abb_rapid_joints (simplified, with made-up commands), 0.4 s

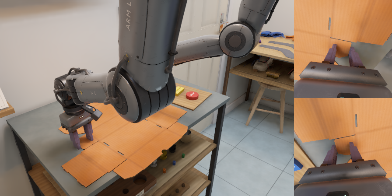R joints 8 -4 -7 67 1 -76 7, 454 -154 14, 0 5 -100, 1 100 5, 41. L joints 9 -7 -9 66 9 -75 1, 453 131 14, -1 -5 -100, 0 100 -5, 41. Torso joints 708. Base. Camera -131 468 522, 58 -66 -48, -76 -65 -2
T_ROB_R: MoveAbsJ [8.1,-4.4,-7.3,67.4,0.8,-75.7,7.4], v10, fine, tool0;
T_ROB_R: g_MoveTo 41.3;
T_ROB_L: MoveAbsJ [8.5,-6.8,-9.1,66.3,8.9,-75.3,1.1], v10, fine, tool0;
T_ROB_L: g_MoveTo 40.9;
Set_torso [707.5];
Set_base [0.0,0.0,0.0];

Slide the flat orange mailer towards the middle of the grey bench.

T_ROB_R: MoveAbsJ [17.1,-5.8,-6.5,55.4,0.5,-72.4,7.5], v150, fine, tool0;
T_ROB_R: g_MoveTo 40.1;
T_ROB_L: MoveAbsJ [17.4,-7.6,-5.8,54.5,6.8,-72.1,0.7], v150, fine, tool0;
T_ROB_L: g_MoveTo 40.1;
Set_torso [706.3];
Set_base [0.2,0.0,0.0];
